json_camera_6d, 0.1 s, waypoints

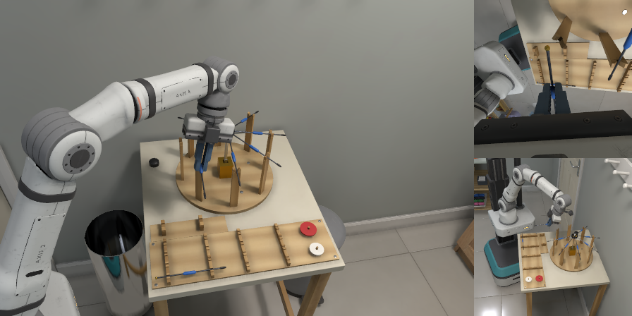R -88 18 958, -22 90 37, 93 8 35, 7. Camera 880, 6 -72 -69
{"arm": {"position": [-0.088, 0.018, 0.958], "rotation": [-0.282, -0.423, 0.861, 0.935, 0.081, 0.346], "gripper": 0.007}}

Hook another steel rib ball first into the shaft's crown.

{"arm": {"position": [-0.083, 0.004, 0.974], "rotation": [-0.133, -0.448, 0.884, 0.947, 0.206, 0.247], "gripper": 0.000}}
